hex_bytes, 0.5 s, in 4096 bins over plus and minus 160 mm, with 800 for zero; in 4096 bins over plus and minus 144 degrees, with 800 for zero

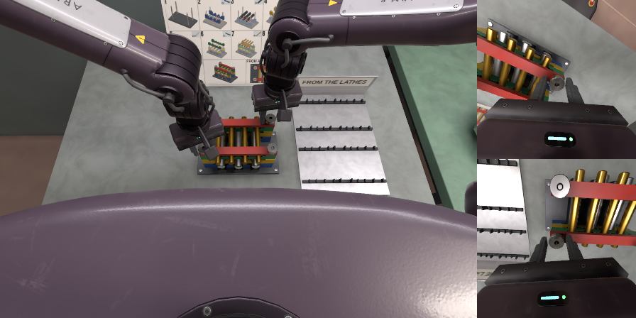R 91 535 339, 0 100 0, -99 0 -15, 37. L -92 536 246, 0 100 0, -92 0 -38, 37. Base. Head 0 68. Camera 670, 0 93 37, 100 0 0

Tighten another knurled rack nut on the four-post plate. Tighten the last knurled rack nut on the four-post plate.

807801800800802581A8E8017FA815801802580A91800800800800800
